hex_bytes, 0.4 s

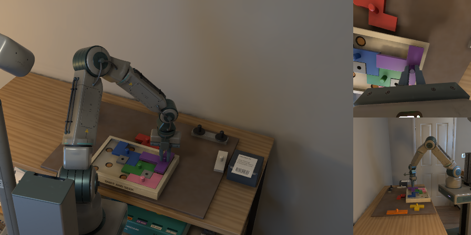R 26 1276 1460, 0 100 0, 100 0 -7, 15. Base. Camera 1363, 3 59 80, 100 -6 0

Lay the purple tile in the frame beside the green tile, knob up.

7F1802892800800800EE2800800800
